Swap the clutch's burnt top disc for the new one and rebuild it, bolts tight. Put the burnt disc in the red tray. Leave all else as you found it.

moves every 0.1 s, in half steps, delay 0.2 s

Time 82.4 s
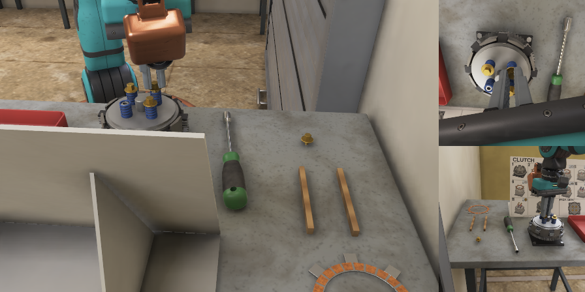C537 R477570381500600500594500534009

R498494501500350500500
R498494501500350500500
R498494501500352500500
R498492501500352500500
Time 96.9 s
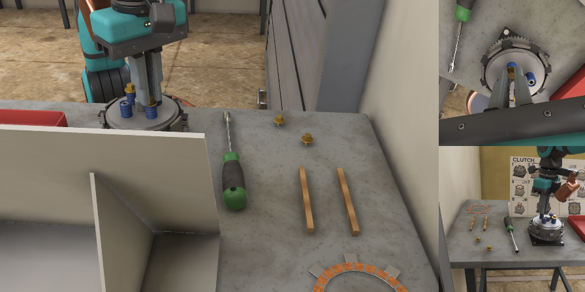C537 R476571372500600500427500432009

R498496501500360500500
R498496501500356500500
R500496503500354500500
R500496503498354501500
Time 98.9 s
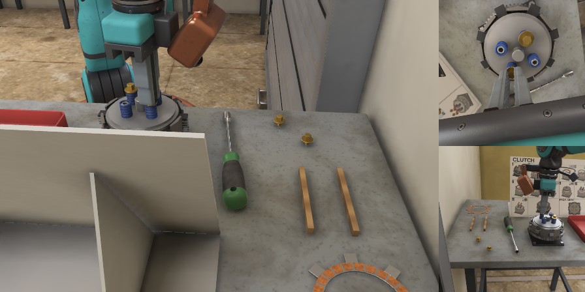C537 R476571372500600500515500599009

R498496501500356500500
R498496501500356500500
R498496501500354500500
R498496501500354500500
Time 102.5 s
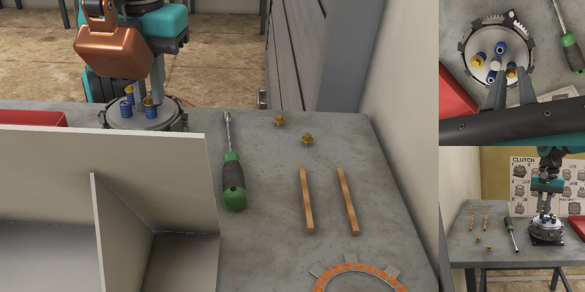C537 R476571372500600500593500463017

R498498501500650500500
R500498503500650500500
R500498503500644500500
R500498503500616500500
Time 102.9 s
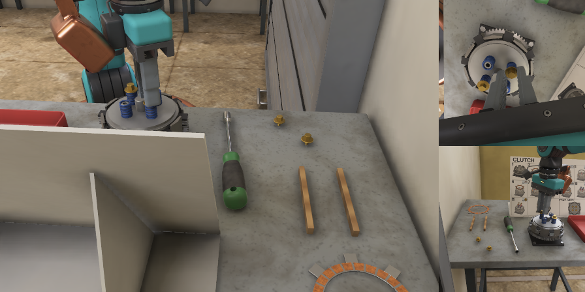C537 R476571372501600500536500407017

R498498501500578500483
R498498501500524500500
R498498501501472502500
R498498501501422502500
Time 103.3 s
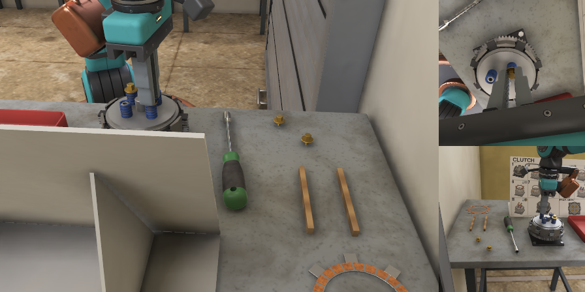C537 R477571372500600499477500403010

R498496501500386500500
R498496501500364500500
R498496501500356500500
R498496501500352500500
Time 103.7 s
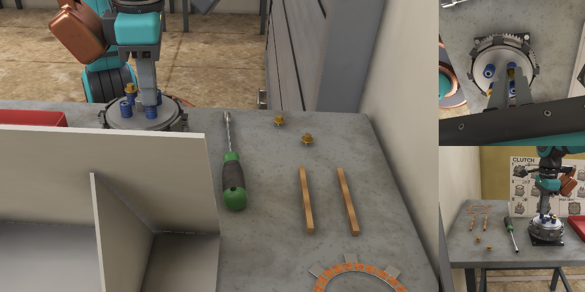C537 R477571372500600500517500401010

R498496501500350500500
R498496501499350498500
R498496501499350498500
R498496501499350498500
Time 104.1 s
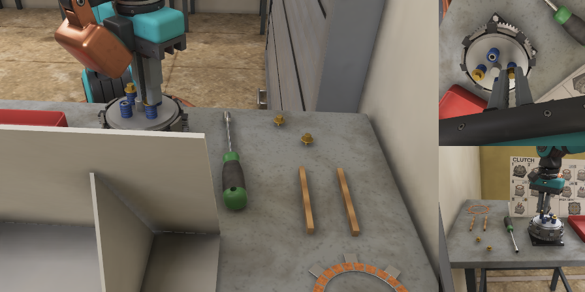C537 R476571372500600501583501444010

R498496501499350498500
R498496501499350498500
R498496501499350498500
R498496501500350500500
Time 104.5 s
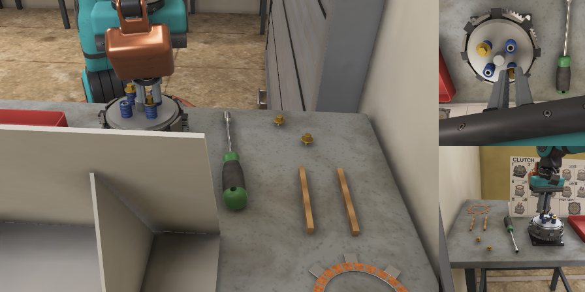C537 R476571372500600500598500522010

R498496501500350500500
R498496501500348500500
R498496501500348500500
R498496501500350500500
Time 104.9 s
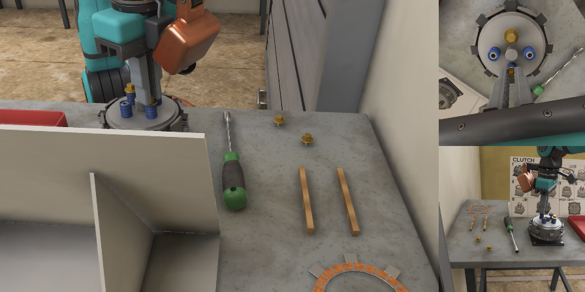C537 R476571372500600500551500586010

R500496503500350500500
R500496503500350500500
R500496503500350500500
R500496503500350500500
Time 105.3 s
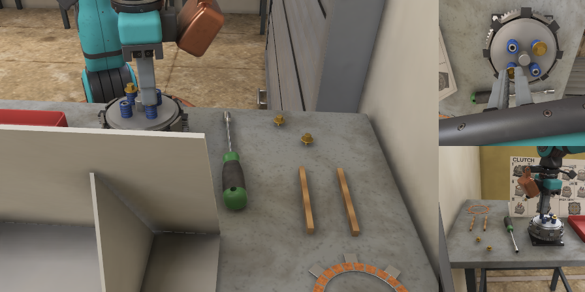C537 R476571372500600500471500596010

R500496503500350500500
R500496503500348500500
R500496503500354500500
R500498503500384500500
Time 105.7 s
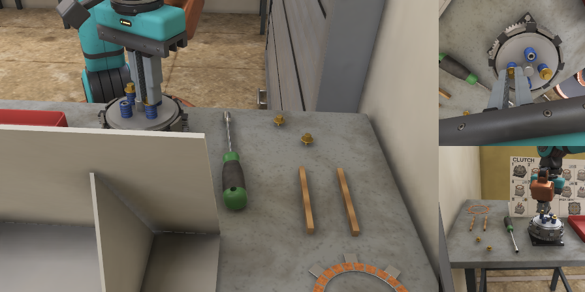C537 R476571372500600500410500544010

R500498503500418500500
R500498503500454500500
hold
hold
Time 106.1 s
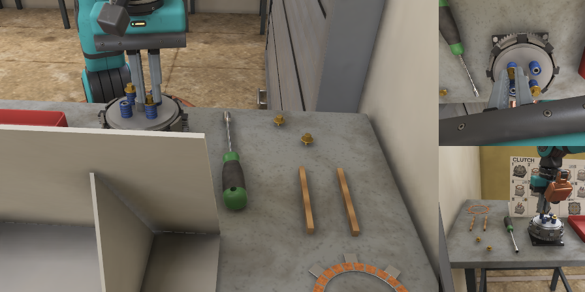C537 R476571372501600500401501485010

hold
hold
hold
R500498503500524500510
R500498503500550500507
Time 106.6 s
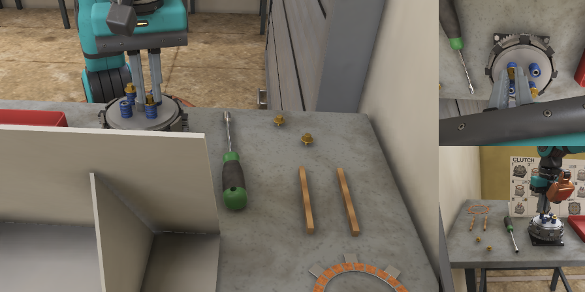C537 R476571372501600500402500478010

R498498501500588500500
R498498501500618500500
R498498501500638500500
R498496501500646500500
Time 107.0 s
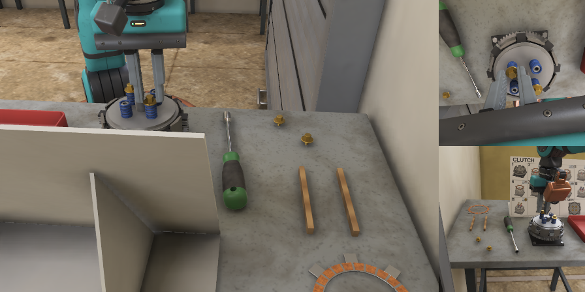C537 R477571372500600500400500500017

R498496501500650500500
R498498501500652500500
R498498501500652500500
R497498503499652498500
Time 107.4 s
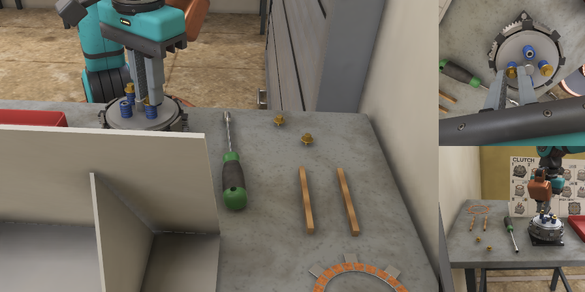C537 R477571372500600500428500569017

R498498504499652498500
R498498504499652498500
R500498503499650498500
R498498501500650500500
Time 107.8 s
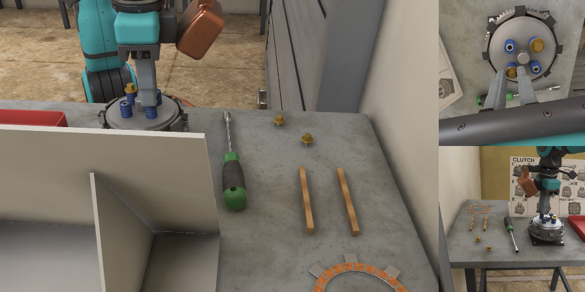C537 R476571372500600500502500600017

R498496501500650500500
R498496501500652500500
R498496501500652500500
R498498501500652500500
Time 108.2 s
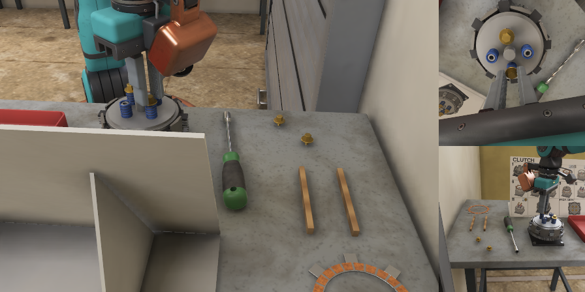C537 R476571372500600500568500574017

R498498501500652500500
R500498503500652500500
R500498503500652500500
R500498503498650501500
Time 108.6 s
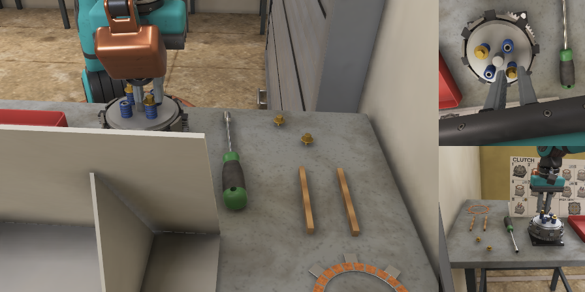C537 R476571372500600500599500490017

R498498501498650501500
R498498501500650500500
R498498501500652500500
R498498501500652500500
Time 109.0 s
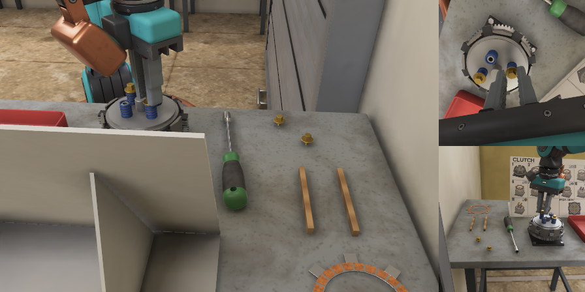C537 R476571372500600500568500427017

R498498501500652500500
R500496503500646500500
R500496503500618500500
R498496501500578500483
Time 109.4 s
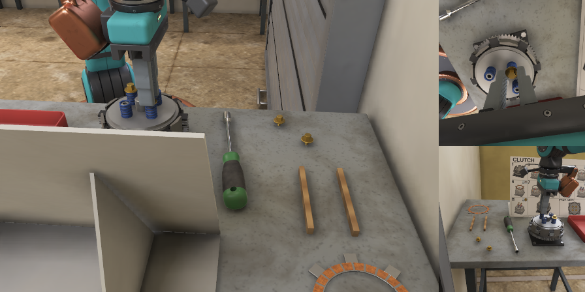C537 R476571372500600500482500402017

R498498501500522500500
R498498501500472500500
R498498501500422500500
R498498501500386500500
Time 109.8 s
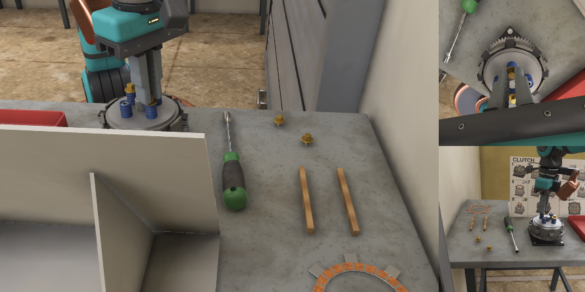C537 R476571372500600500436500423010

R498498501500364500500
R498498501500354500500
R498498501500350500500
R500498503500350500500
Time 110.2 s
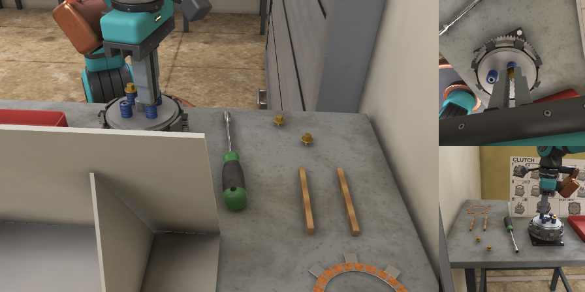C537 R476571372500600500482500402009

R500498503500348500500
R500498503500348500500
R500498503500348500500
R498498501500348500500
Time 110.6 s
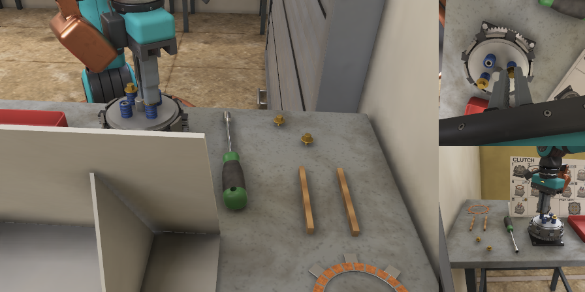C537 R476571372500600500551500414009

R498498501500348500500
R498498501500348500500
R498498501500350500500
R500498503500350500500
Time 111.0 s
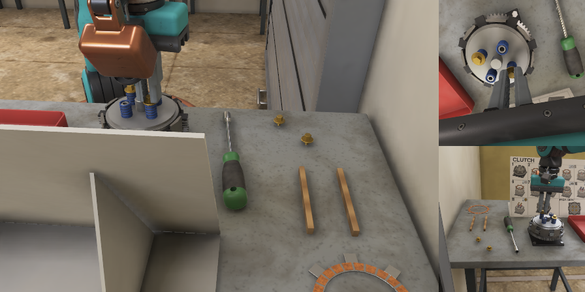C537 R476571372500600500599500490009

R500498503500350500500
R500498503500348500500
R498498501502348499500
R498498501502348499500
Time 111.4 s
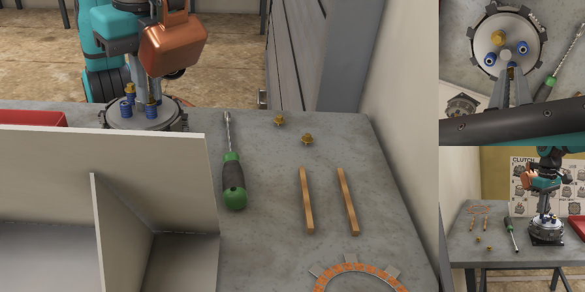C537 R476571372500600500575501566009

R498498501502348499500
R498498501500348500500
R498498501500348500500
R498498501500348500500
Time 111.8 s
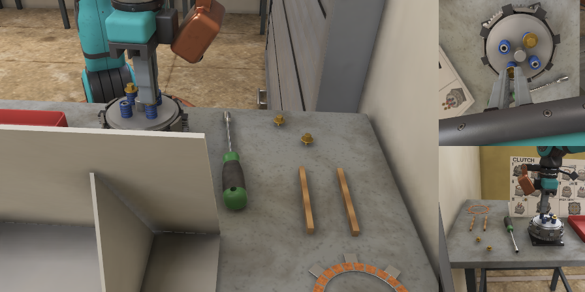C537 R476571372500600500503500600009

R498498501500348500500
R498498501500350500500
R498498501500350500500
R498498501498354501500
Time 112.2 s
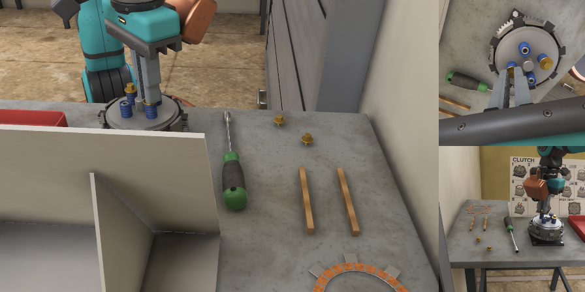C537 R476571372500600500436500577009

R498498501498382501500
R498498501498418501500
R498498501500454500500
hold
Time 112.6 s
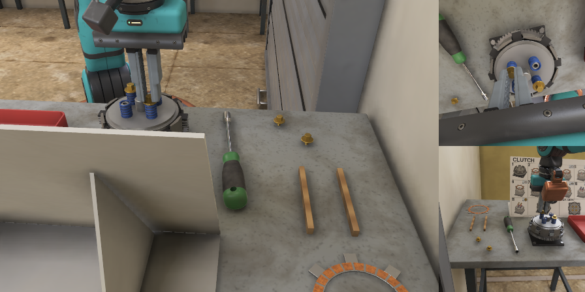C537 R476570372500600500400500499009

hold
hold
hold
hold
